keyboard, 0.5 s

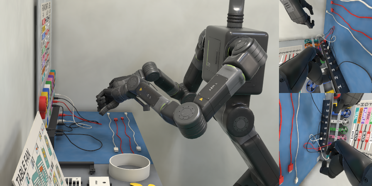R -100 467 1857, -53 64 56, -73 0 -69, 11, tips 17 28 106, 17 66 108, 6 44 74, -9 40 66, -21 39 60. L -145 476 1613, -74 65 -18, 24 0 -97, 14, tips 17 -26 106, 17 -68 108, 6 -44 74, -10 -40 66, -21 -39 59. Base. Camera 601, 1 23 97, 100 -6 0

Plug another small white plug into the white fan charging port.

R> a8 f14 w46 e9 L> d22 f8 s24 q19
